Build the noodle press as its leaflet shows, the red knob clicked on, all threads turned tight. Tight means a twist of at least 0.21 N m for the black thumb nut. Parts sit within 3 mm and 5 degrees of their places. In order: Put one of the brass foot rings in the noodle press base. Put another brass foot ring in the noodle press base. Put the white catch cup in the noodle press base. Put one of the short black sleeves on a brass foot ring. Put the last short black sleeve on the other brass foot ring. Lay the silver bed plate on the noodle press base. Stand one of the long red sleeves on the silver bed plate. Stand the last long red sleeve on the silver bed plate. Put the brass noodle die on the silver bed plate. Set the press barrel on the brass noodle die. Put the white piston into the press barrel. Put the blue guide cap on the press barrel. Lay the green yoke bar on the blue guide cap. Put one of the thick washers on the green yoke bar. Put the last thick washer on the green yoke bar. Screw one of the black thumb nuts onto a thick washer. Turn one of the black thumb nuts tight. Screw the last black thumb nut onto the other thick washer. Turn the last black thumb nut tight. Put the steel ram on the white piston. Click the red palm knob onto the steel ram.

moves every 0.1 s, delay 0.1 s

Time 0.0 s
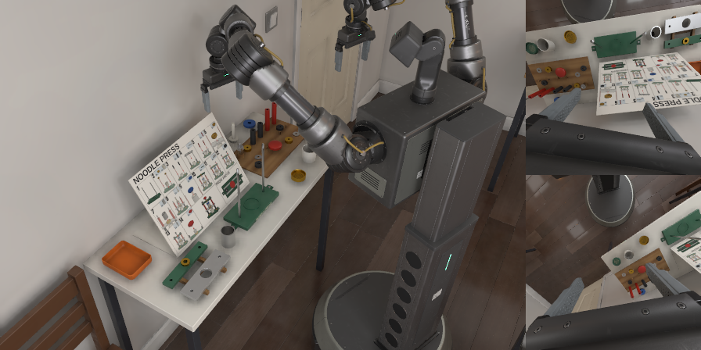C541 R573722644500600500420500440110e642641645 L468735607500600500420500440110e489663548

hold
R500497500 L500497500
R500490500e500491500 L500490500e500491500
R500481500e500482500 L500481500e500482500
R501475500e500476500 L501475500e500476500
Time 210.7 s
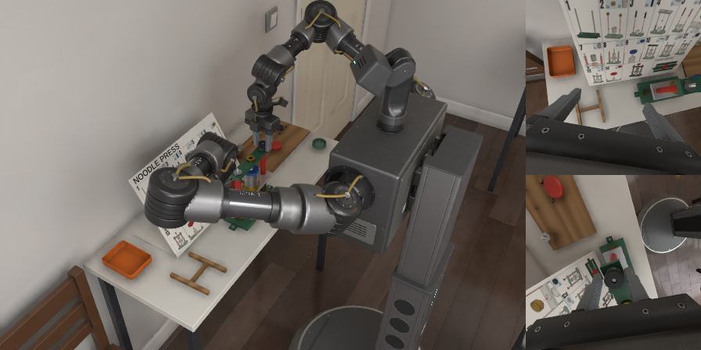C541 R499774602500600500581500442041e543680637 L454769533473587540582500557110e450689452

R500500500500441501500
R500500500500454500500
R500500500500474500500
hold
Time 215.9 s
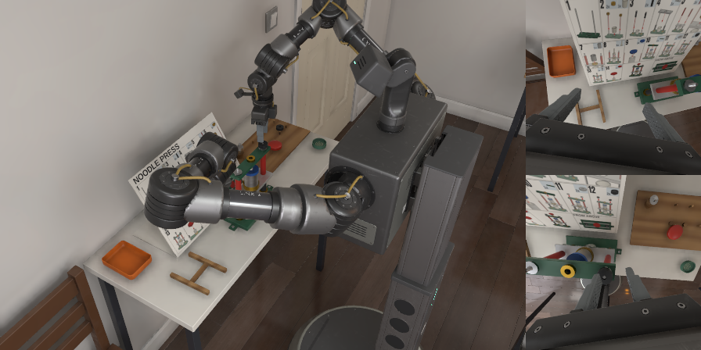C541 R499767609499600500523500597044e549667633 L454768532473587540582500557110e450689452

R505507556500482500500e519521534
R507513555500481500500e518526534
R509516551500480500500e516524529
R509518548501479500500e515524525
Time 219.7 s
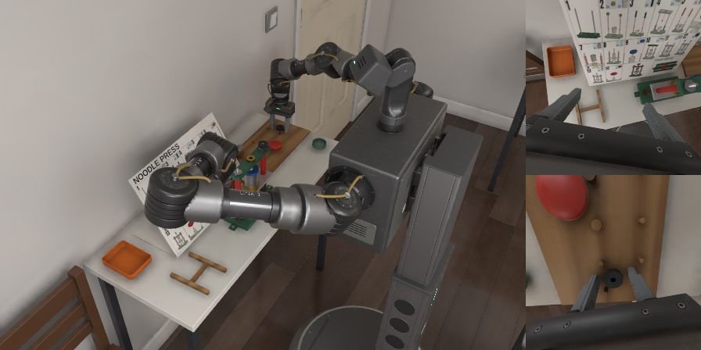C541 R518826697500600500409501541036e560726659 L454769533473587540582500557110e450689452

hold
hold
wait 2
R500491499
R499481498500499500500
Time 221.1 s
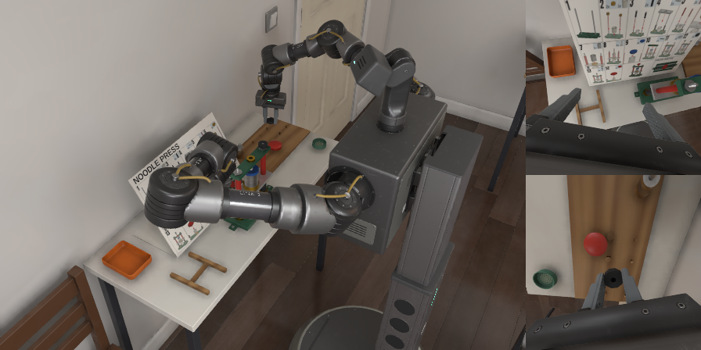C541 R507803677500600501402500522029e560705659 L454769533473587540582500557110e450689452

R479470453499492500500
R480471452500492500500
R480473450500493500500
R481474450500494500500
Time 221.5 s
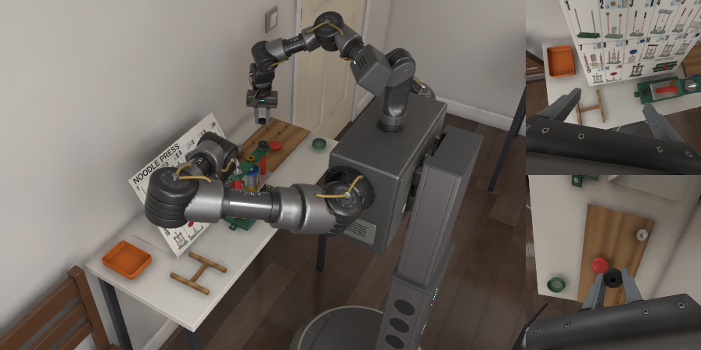C541 R498791659500600500400500510029e555696654 L454769533473587540582500557110e450689452

R482476448499495500500
R484478448499495499500
R485479446500495500500
R486481446500496500500
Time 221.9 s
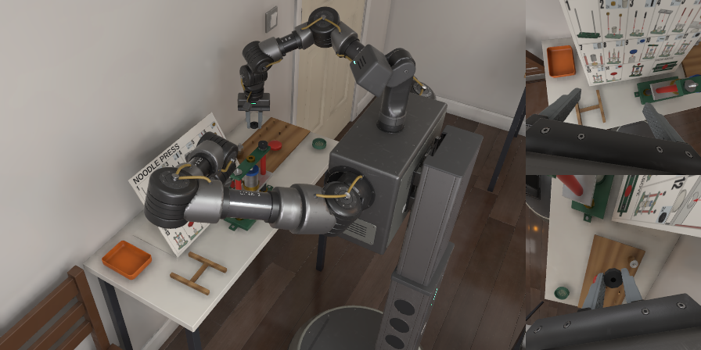C541 R490780636500600500400500501029e547688644 L454769533473587540582500557110e450689452

R487482444500497500500
R488484444499497500500
R488486443500497500500
R489488443500497500500
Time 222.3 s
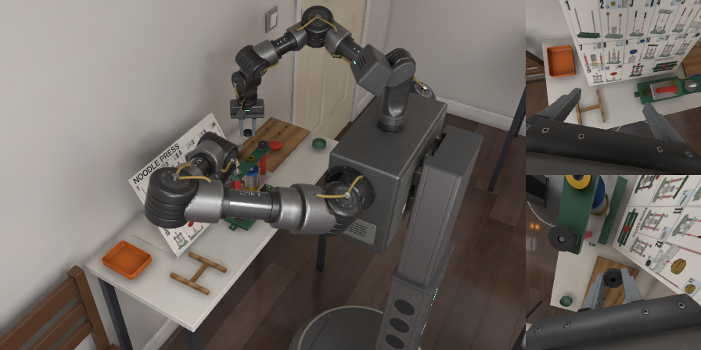C541 R486774617500600500400500497029e541685637 L454769533473587540582500557110e450689452

R489489443
R489489442499498500500
R490491444499498500500
R491493448
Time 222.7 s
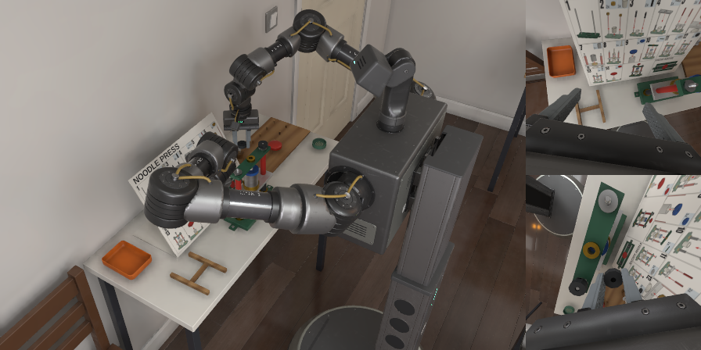C541 R481770595500600500400500494029e533682624 L454769533473587540582500557110e450689452

R492495457500499500500
R494497468
R496499481
R498500489
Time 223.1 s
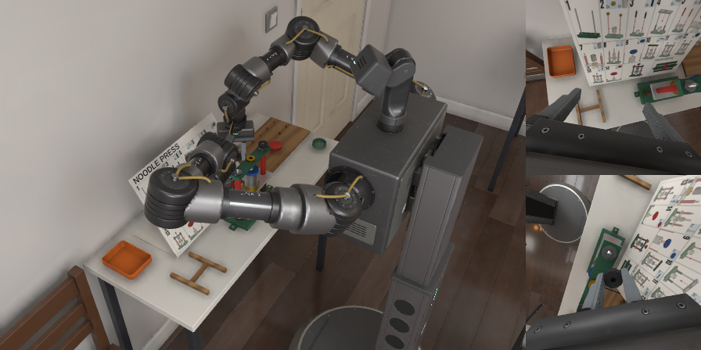C541 R478768577500600500400500492029e527682611 L454769532473587540582500557110e450689452

hold
hold
hold
hold
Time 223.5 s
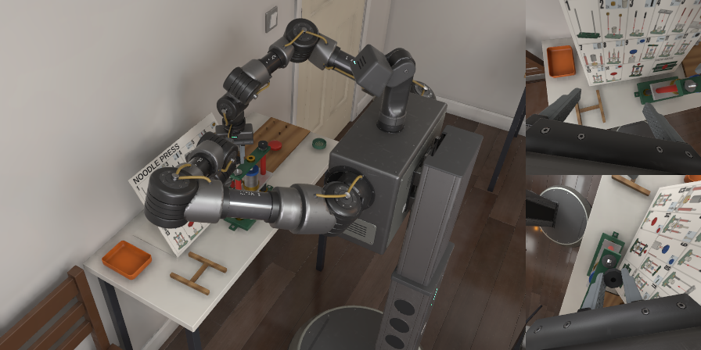C541 R478768574500600500400500493029e526682609 L454769533473587540582500557110e450689452

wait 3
R502502494500499500500
R504503489
R504503488
R503502491
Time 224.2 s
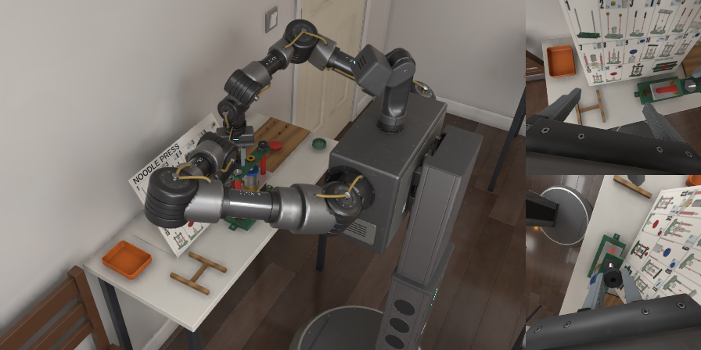C541 R478769572500600500400500491029e526682608 L454769533473587540582500557110e450689452

R502503495
R501505498
R501507500
R500506500
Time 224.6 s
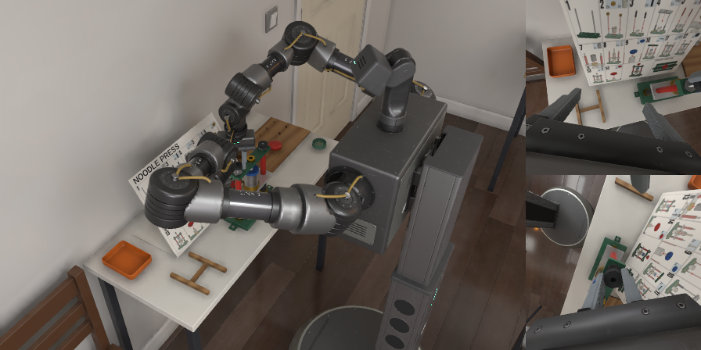C541 R479770570500600500400500492029e525683607 L454769533473587540582500557110e450689452

R500504500
hold
hold
hold
R500502500
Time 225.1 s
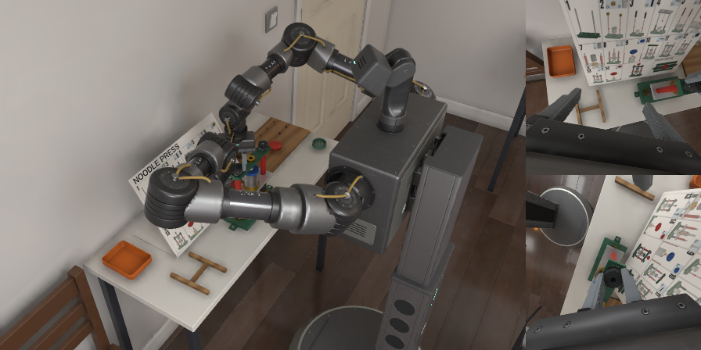C541 R479772570500600500400500492029e525684607 L454769533473587540582500557110e450689452

R500503500500504500500
R500503500500522500500e500500500
R501501500500541501500e500500501
R501501500500553500500e500499500
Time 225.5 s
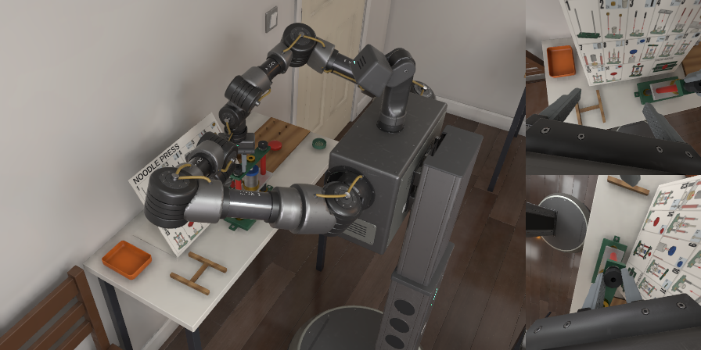C541 R479772570500600500401500510029e525685607 L454768533473587540582500557110e450689452

R501501500500556500500e500501501
R501501500500557500500e500500500
R500501500500558500500e500502501
R500501500500557500500e500501500
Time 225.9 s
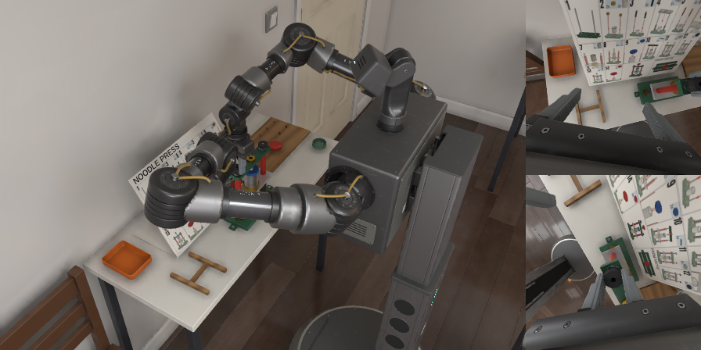C541 R479772570500600500435500576029e525684607 L454769533473587540582500557110e450689452

R500501500500557500500e500501501
R500501500500557500500e500498499
R500501500500557500500
R500501500500557500500e500500500
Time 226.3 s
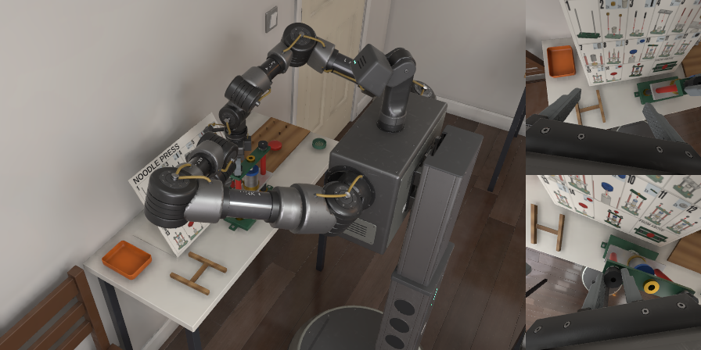C541 R479772570500600500507500600029e525684607 L454768533473587540582500557110e450689452

R500501500500557500500e500501500
R500501500500558500500e501498499
R500501500500558500500
R500501500500558500500e500500500
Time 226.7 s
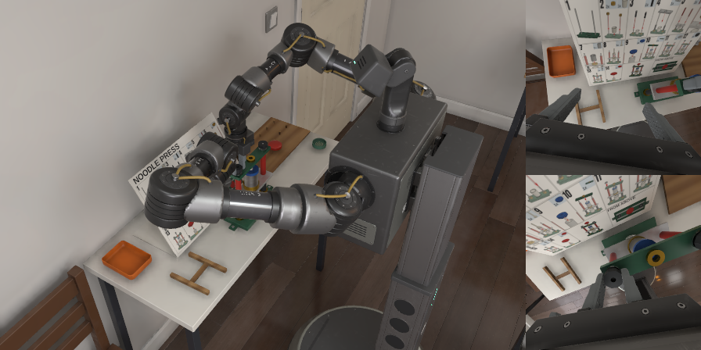C541 R479772570500600500575500566029e525685607 L454769533473587540582500557110e450689452

R500501500500558500500e500501501
R500501500500557500500e500498499
R500501500500557500500e499502500
R500501500500556500500e500500500
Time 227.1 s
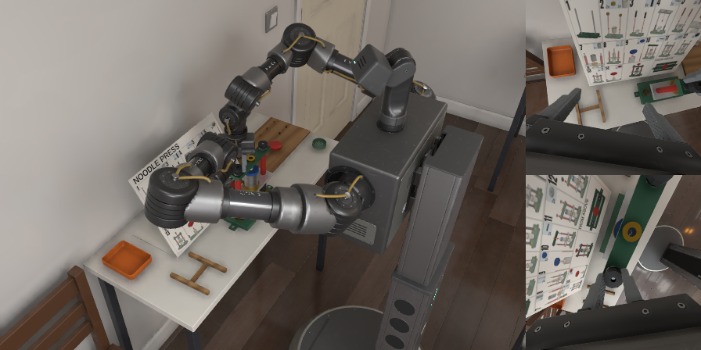C541 R479772570500600500599500484029e524685607 L454768533473587540582500557110e450689452

R500501500500557500500e500502501
R500501500500558500500e500500500
R500501500500558500500e500500500
R500501500500558500500e500499499
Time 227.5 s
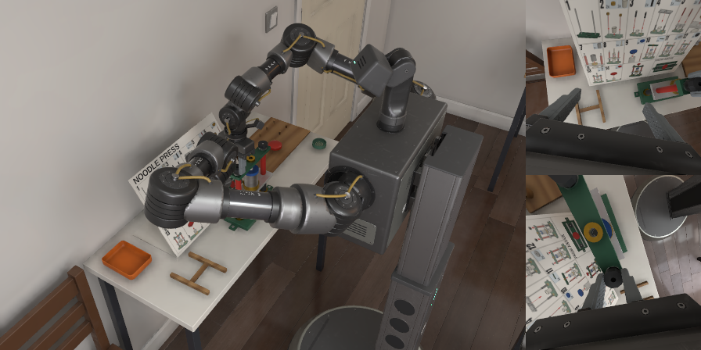C541 R479773570500600500567500425029e524685608 L454768533472587540582500557110e450689452

R500502500500557500500
R500502500500558500500e498510504
R500502500500550500512e499506503
R500502500500513500500
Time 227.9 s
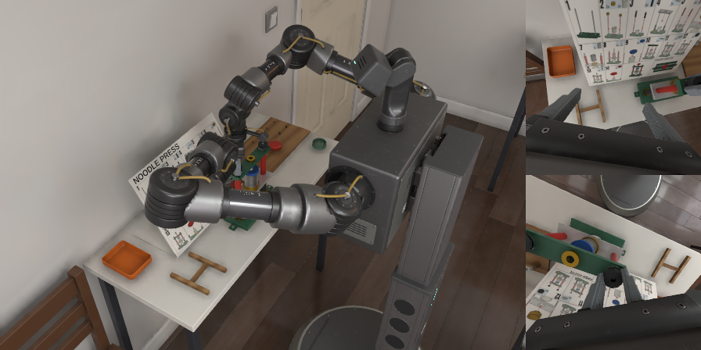C541 R479773570500600500495500400029e524686608 L454769533473587540582500557110e450689452

R500502500500471500500
R500500500500446500500e504486495
R500499500500439500500
R501499500500439500500
